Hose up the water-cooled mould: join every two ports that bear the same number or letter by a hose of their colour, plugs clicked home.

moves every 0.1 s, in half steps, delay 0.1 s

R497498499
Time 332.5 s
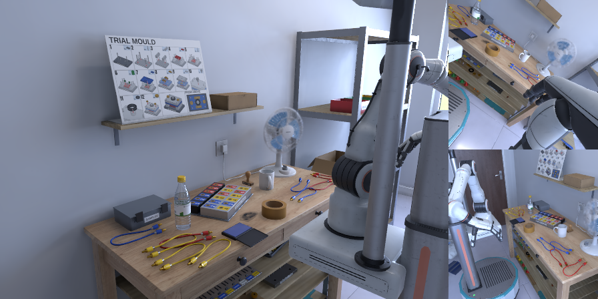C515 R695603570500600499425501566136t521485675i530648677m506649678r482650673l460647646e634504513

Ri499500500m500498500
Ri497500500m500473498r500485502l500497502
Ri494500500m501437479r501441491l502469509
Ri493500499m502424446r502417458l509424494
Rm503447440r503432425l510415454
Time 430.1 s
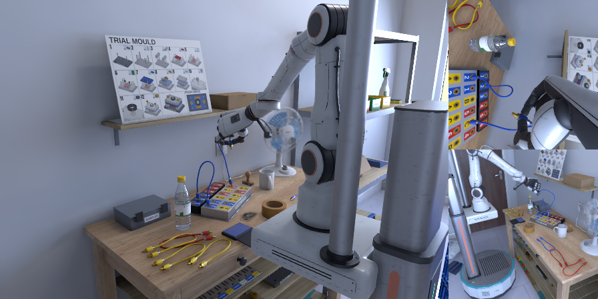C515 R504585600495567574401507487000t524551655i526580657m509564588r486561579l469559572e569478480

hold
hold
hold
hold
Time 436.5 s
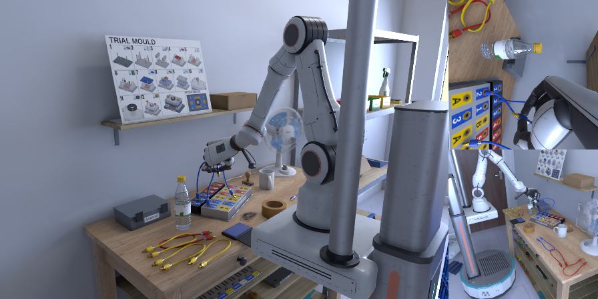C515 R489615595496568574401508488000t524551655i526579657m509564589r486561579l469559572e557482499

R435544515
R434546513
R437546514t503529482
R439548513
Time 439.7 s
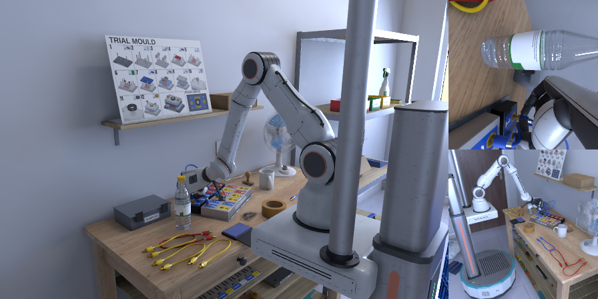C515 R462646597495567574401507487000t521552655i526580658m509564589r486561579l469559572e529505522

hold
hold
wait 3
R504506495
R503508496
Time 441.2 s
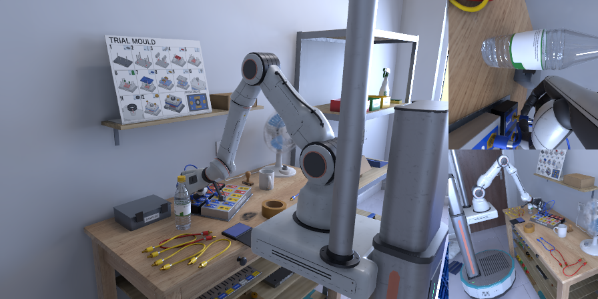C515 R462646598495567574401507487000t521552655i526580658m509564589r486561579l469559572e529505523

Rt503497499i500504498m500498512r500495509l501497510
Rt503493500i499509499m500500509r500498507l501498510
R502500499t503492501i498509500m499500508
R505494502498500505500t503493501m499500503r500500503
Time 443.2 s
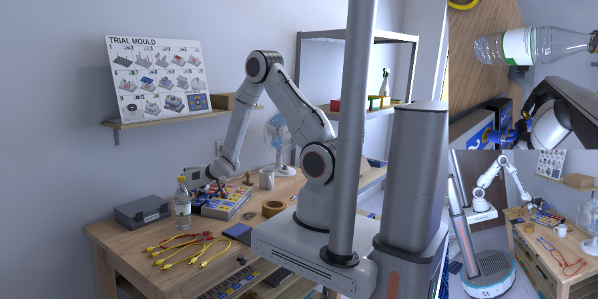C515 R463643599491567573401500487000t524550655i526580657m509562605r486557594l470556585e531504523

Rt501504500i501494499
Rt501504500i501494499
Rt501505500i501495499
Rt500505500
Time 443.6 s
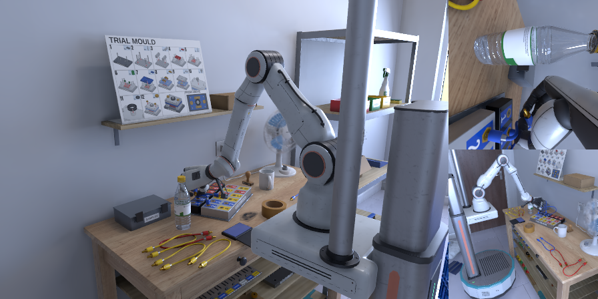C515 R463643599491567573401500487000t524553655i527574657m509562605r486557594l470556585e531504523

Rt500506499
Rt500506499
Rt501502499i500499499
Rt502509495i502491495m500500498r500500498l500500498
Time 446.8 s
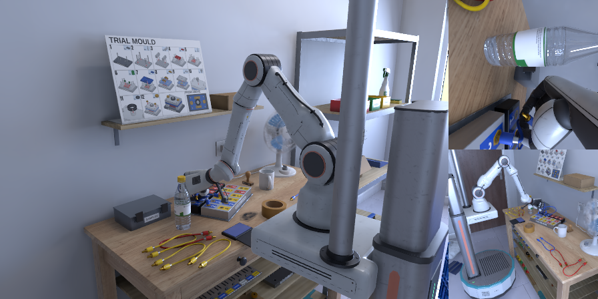C515 R464648598491568573401502487000t523557654i527571655m509564589r486561579l469559572e530506525

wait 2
R503506501
R503502501
R502500499
R502500499
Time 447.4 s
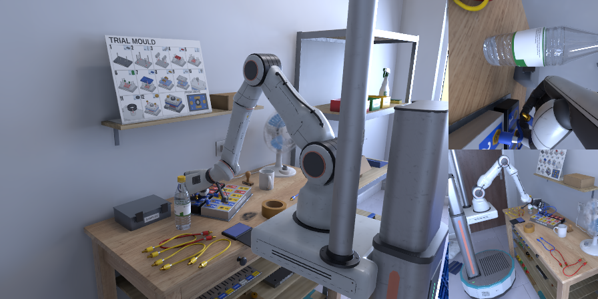C515 R464647598491568573401501487000t523557654i527571655m509564589r486561579l469559572e530506525

R502498499
R503498501
hold
R502502499
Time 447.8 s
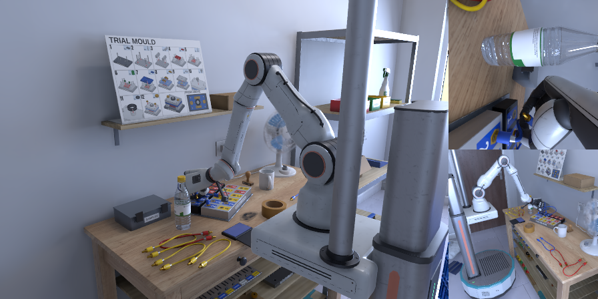C515 R464646598491568573401501487000t523557654i527571655m509564589r486561579l469559572e530506524

hold
hold
hold
hold
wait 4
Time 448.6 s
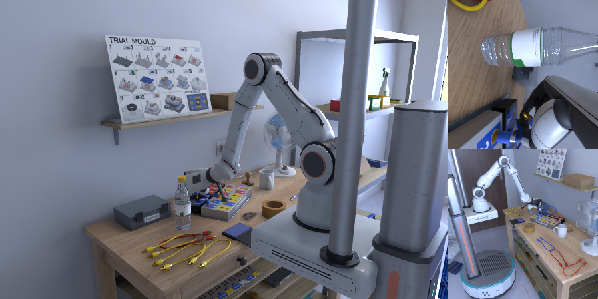C515 R463646598491568573401501487000t523557654i527571655m509564589r486561579l469559572e530506524

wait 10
Rt505523486i504480485m500499502r500500502l501499502
Rt503505495i501499495m500498507r500496505l501498505
Rt502488502i498517501m500500510r500497508l501497510
Rt501484503i497519502m500499513r500498511l501498506
Rt501482504l500499502
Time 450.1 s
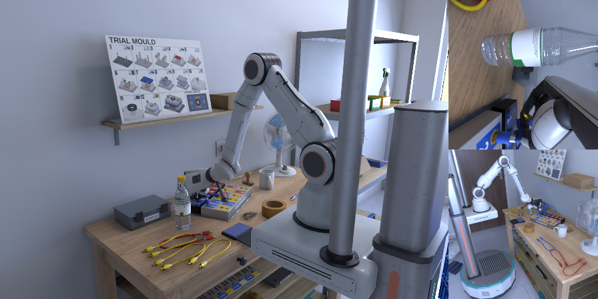C515 R463646598491567573401501487000t523556652i527576654m509562596r486557585l469557578e530506524

Rt502487501r500500505l500500502
Rt503491499m499500502r500500502
Rt504494499
Rt504496500m500500501l501500502
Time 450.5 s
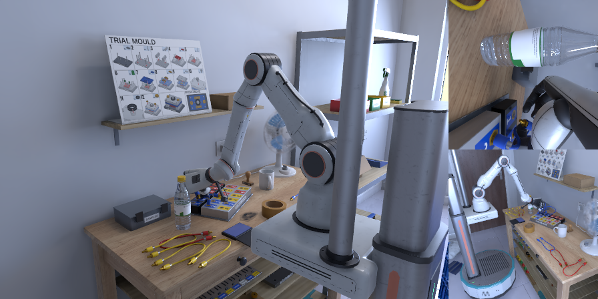C515 R463646598491567573401501487015t523540654i525591657m509562605r486557593l469556582e530506524

Rt504498501
Rt503499501
hold
Rt503500502l500499501
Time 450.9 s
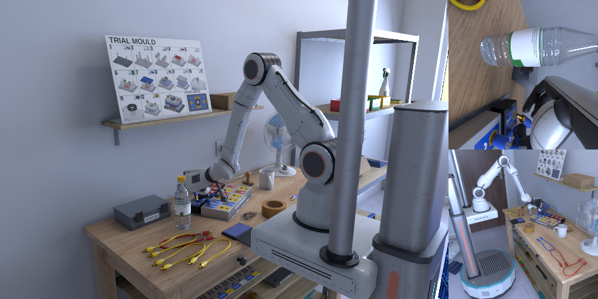C515 R463646598491568573401501487016t524539654i525591657m509561605r486557594l470556584e530506524

hold
Rt503500501
Rt503500501
Rt502501501
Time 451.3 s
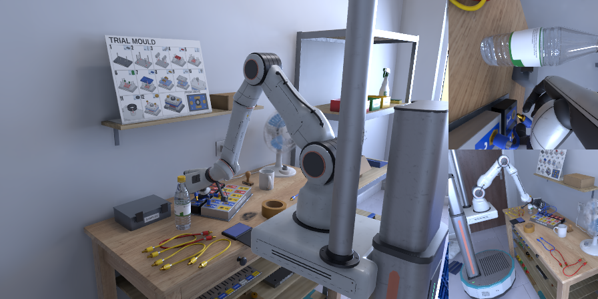C515 R463646598491568573401501487014t525540655i525591657m509561605r486557594l470555585e530505524

hold
Rt502500500
Rt502500500
R504500500t501502500i500498500
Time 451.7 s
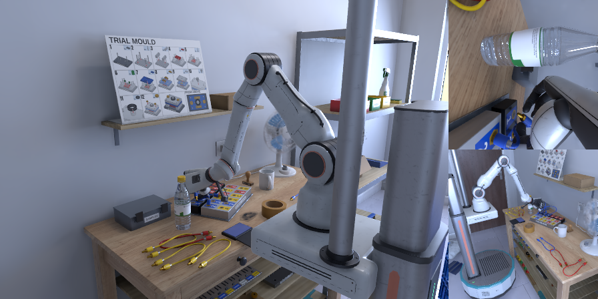C515 R463646598491568573401501487013t525542655i525591657m509561605r486557594l470555585e530505524

R503490501t500503499i500496499m500500499r500500499l501501499
R499482503t500499500i500499500m500501500r499500500l501500500
R499480503t500502499i500497499
R499482503t501507498i501492497m500500497r500501497l500500497
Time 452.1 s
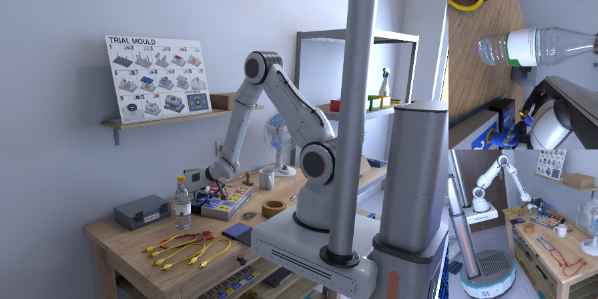C515 R463644599491568573401501487009t524544654i525589656m509562605r486557593l470556584e531504523

Rt500499501i500499500m500500501r501500500l500501500
Rt500498501i499503501r500500501l500500501
Rt500496502
hold
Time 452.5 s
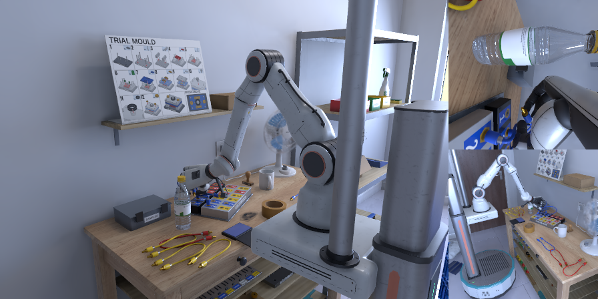C515 R463642599491567573401500487007t524546654i525587656m509562605r486557593l470556584e532503523

hold
Rt501498500i500501500
Rt501495500i500502500
hold
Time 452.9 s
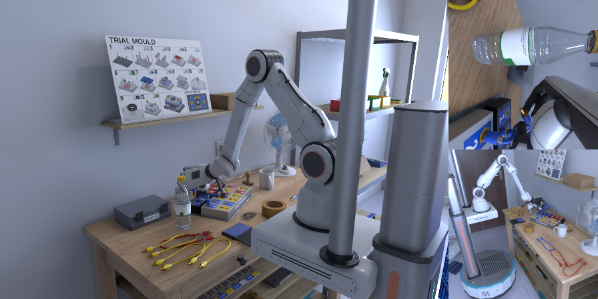C515 R463642599491567573401500487009t524545655i525589657m509562606r486557594l469555585e532503523

hold
hold
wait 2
Rt500499501
hold
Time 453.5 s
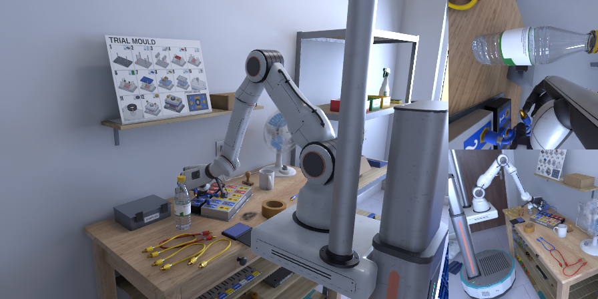C515 R463642599491567573401500487014t524541654i525591657m509562606r486557594l469555585e532503523

R502492499
R502482499
R502472499
R502466499t501500500
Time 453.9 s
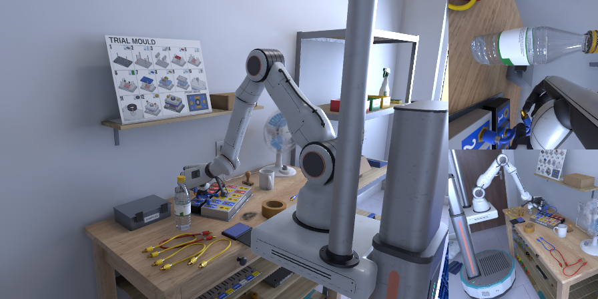C515 R463641599491567573401500487014t524541655i525591657m509562606r486557594l469555585e532502522

R502456499t500501499
R501446502
R502460499
R502482499t500501500
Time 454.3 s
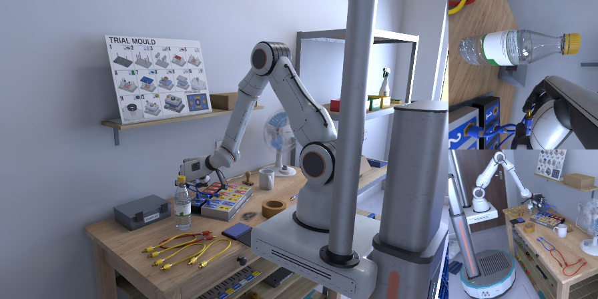C515 R463632599490567573401500487014t525541655i525591657m509562606r486557594l469555585e536497517

hold
Rt500502500
hold
hold
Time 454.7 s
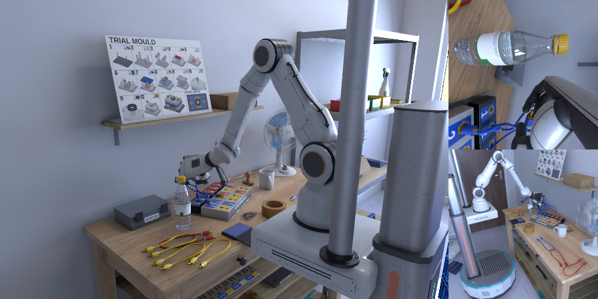C515 R463630599491567573401500487013t525542655i525591657m509562606r486557594l469555585e537496516

hold
Rt499496500i499504500
Rt498488502i498510500
Rt497483506i497513506
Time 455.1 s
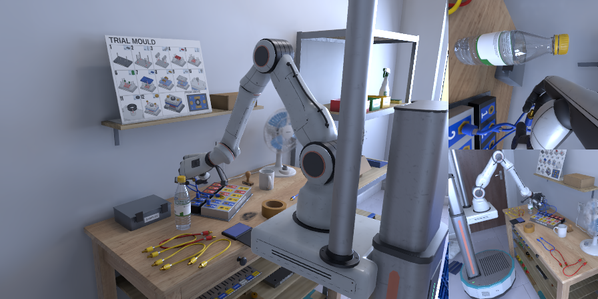C515 R463630599491567573401500487013t525542655i525592657m509562606r486557594l469555585e537496516

Rt496488506
Rt497496504
Rt499501501
Rt500502500
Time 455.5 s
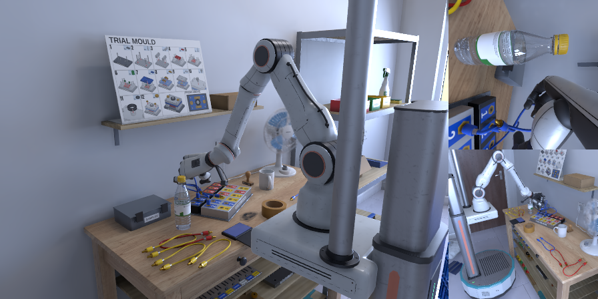C515 R463630599491567573401500487036t520526661i522604662m509562606r486557594l469555585e537496516

Rt501501500
R504496498t501500500
R508492493t501500500
R512486489
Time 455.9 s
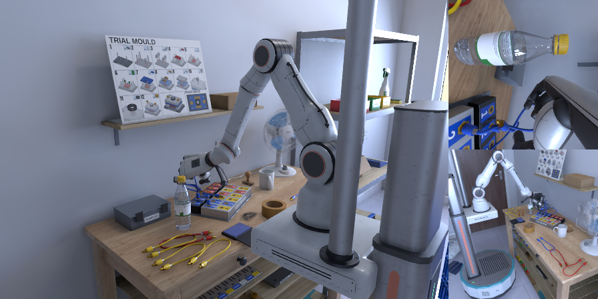C515 R463630599491567573401500487034t521528661i522604662m509562606r486557594l469555585e537496516

R516478487
R520472487
R526464486
R531460485
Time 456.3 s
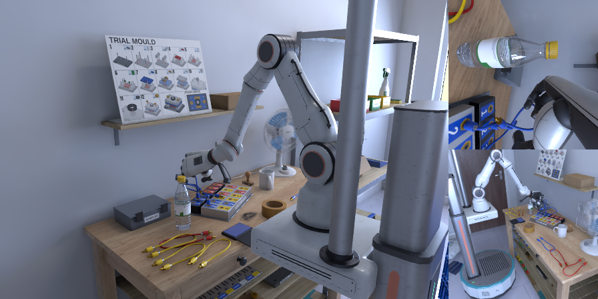C515 R466625596490567573401500487034t522528661i522604663m509562606r486557594l469555585e541492512

R533456486
R535456490
R535456492
R534456495
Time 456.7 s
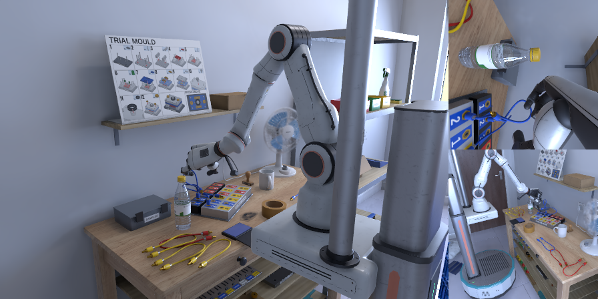C515 R473616594490567573401500487034t522528661i522604663m509562606r486557594l469555585e548486505

R534456495
R534454495
R535454497
R533454498
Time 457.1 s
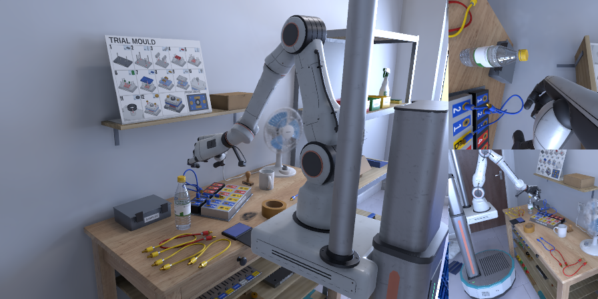C515 R480607592490567573401500487034t522528661i522604663m509562606r486557594l469555585e556482497

R533456498
R533454498
R534454500500502500500
R528462501
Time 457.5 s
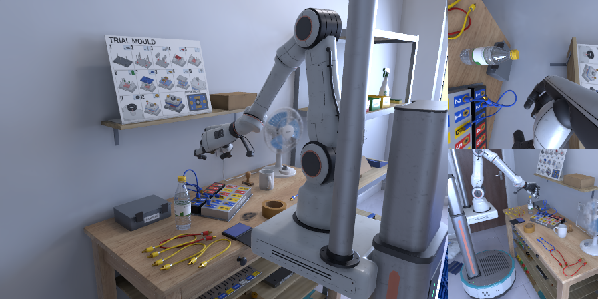C515 R487597592490567573401500486034t522528661i522604663m509562606r486557594l469555585e563479487

R516480500
hold
hold
hold
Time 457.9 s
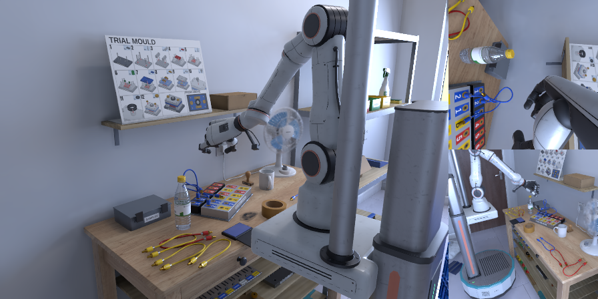C515 R491592592490567573401500487034t522528661i522604663m509562606r486557594l469555585e566478483

R535498485500504500500t501504493i501496494
R569498471498508501500t502510493i502491494
R571496472494512510500t502511495i502489496
R552500483487514518500t501508499i501491499
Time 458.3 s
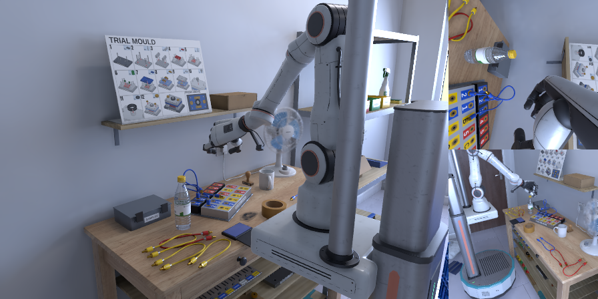C515 R498592589492568573401500490027t523533656i523600658m509562606r486557594l469555585e569478477

R529502495480512522500
R512500505476510527500t500503500
R499500510476506527500t500497499i501497499m500500499l501500499
R494500510476502527500t500502498i501492497m500500496r500501497l501501497
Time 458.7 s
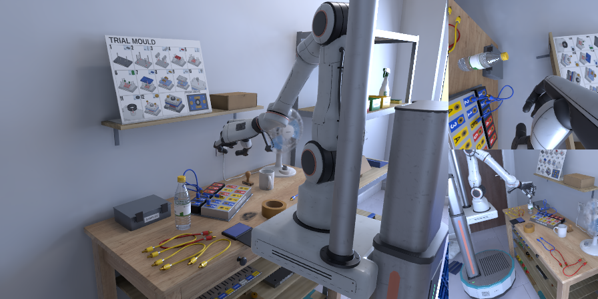C515 R505592586486575564402482500014t524541655i524591657m509562606r486557594l469555585e571477476

R492500511475500525500t500499500i500499500m499500500r501500500l501500500
R492500511473500526500t500502501i499503501r500500501l500500501
R492500511472498524500m500500502
R492500511472496524500t501501500
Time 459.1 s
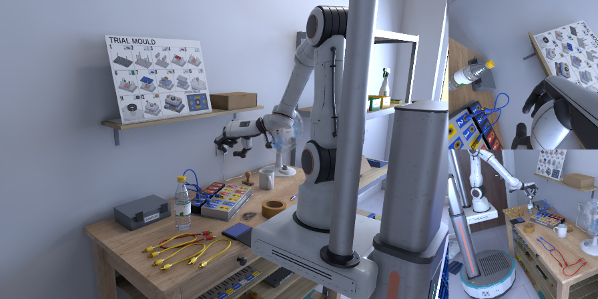C515 R503593587471582549407463506013t524541654i525589656m509562605r486557593l470556584e569478486

R492502511471494523500
R491502509471492523500
R490500510470490521500
R490500510469488519500
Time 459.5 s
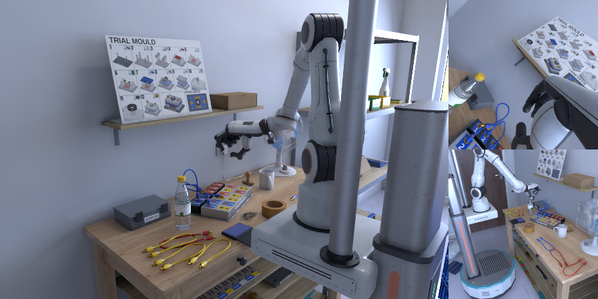C515 R500593588454584529414450512013t525542654i524591656m509562605r486557594l470556585e568481499

R490502510471486518500
R490502510472484515500
R490500510471480514500
R488500511473478513500
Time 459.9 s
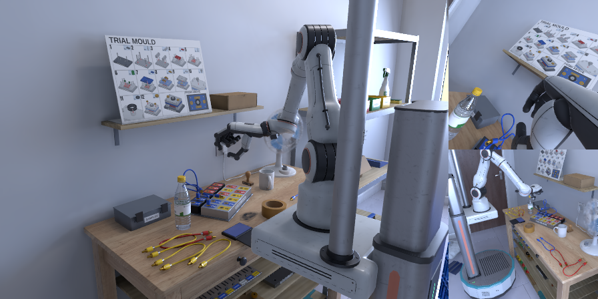C515 R497593589442581504420442515013t525542654i524591656m509562605r486557594l470556585e568487514

R487504509475476509500
R484506509475474505500
R481510511476470502500
R479514512479468500500
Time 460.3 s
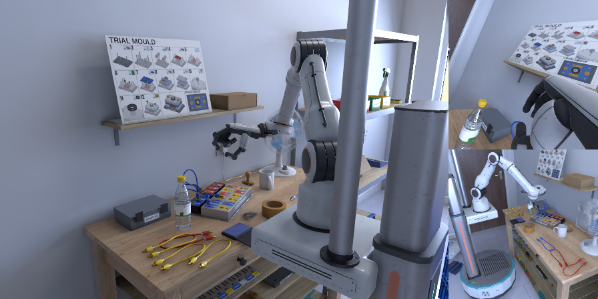C515 R494594591439576477421440513013t525542654i524591656m509562605r486557594l470556585e566497530

R477520513485468497500
R475524509490468494500
R474528510495468491500
R472530511499468489500
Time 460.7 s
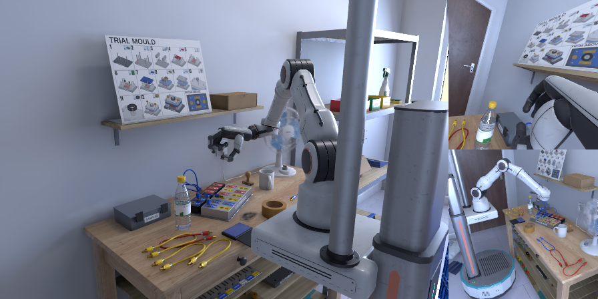C515 R490598592451573453417444499013t525542654i524591656m509562605r486557594l470556585e560512544

R469536510505468488500
R466542512508468489500
R459552513508472486500
R458562514508476486500
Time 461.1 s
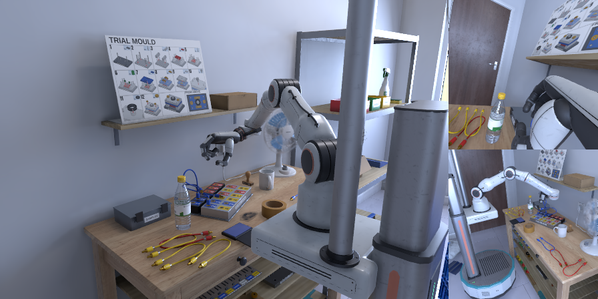C515 R484607595471578444416452477013t525542654i524591656m509562605r486557594l470556585e551529552

R460560515506486490500
R467556514504492491500
R474544510
R479534507502500499500
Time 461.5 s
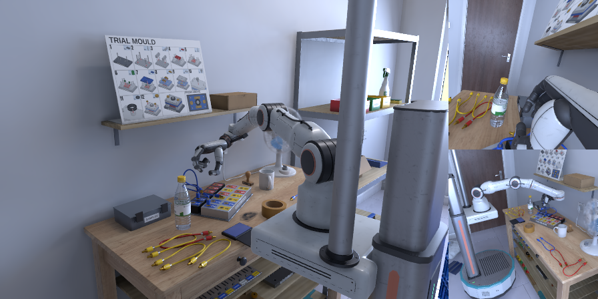C515 R477621598486582444415461463013t525542654i524591656m509562605r486557594l470556585e543551557

R489518504
hold
hold
hold
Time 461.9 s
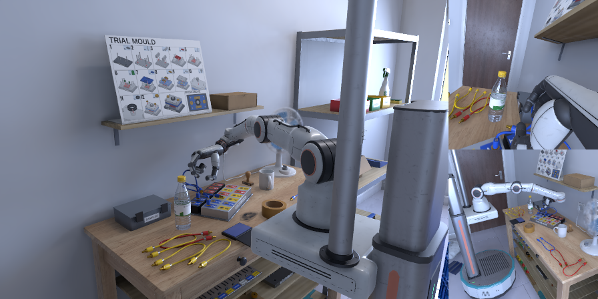C515 R474626599487582444415462463013t525542654i524591656m509562605r486557594l470556585e541560557

R500516491
R499534485
R498542483500502500500
R495538487
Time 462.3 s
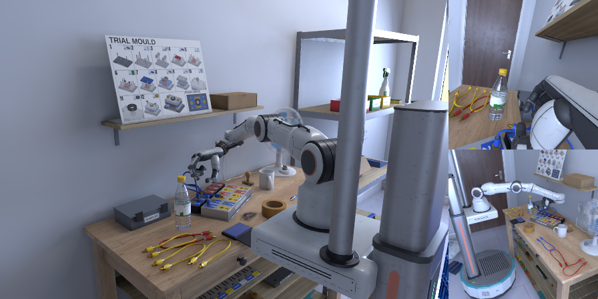C515 R474630598487582445415462463013t525542654i524591656m509562605r486557594l470556585e541559557

R494534489
R496528493
R495520496
R496514497
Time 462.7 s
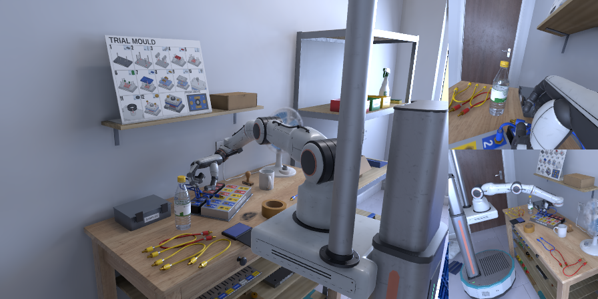C515 R473638596486582444415462464013t525542654i524591656m509562605r486557594l470556585e540562557

R498508496
hold
hold
Rr500499500
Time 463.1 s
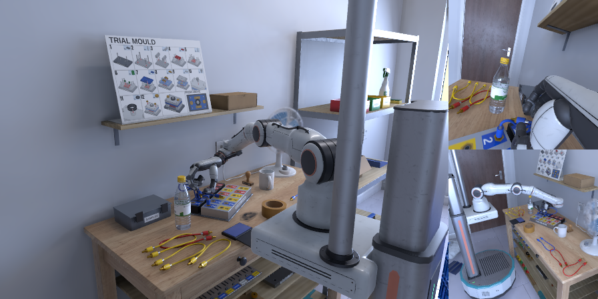C515 R472640596486582445415462464013t525542654i524591656m509562605r486557594l470556585e540564557

hold
Rm499500501
hold
hold
hold
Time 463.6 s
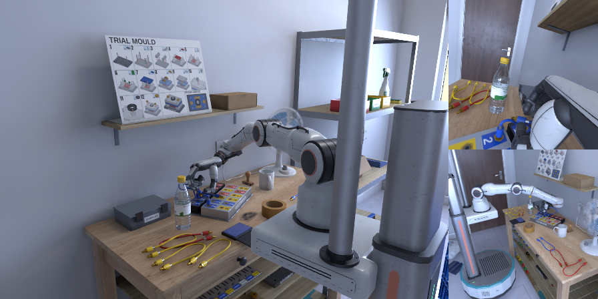C515 R472640596486582445415462464013t525542654i524591656m508562606r486557594l470556585e540564557

Rr500500499
R502496499
R503490501m500500499r500501499
R504480503r500501500
